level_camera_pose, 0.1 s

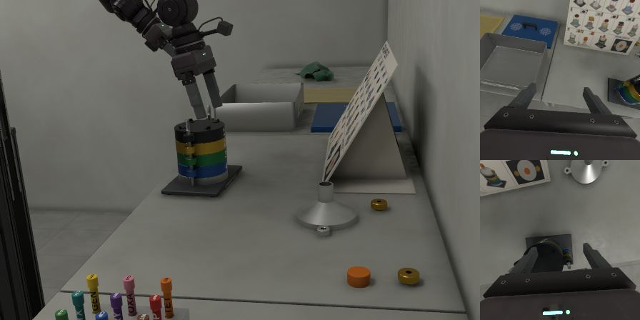R -79 250 1182, 23 97 -6, -28 1 -96, 92. L -157 201 1599, 71 70 -6, -9 0 -100, 95. Base. Camera 438, -2 30 95, 100 5 0
R480563545523597494472501404092 L461550650571570494491500400095 B500500500

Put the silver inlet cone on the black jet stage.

R490565536533594491472501404052
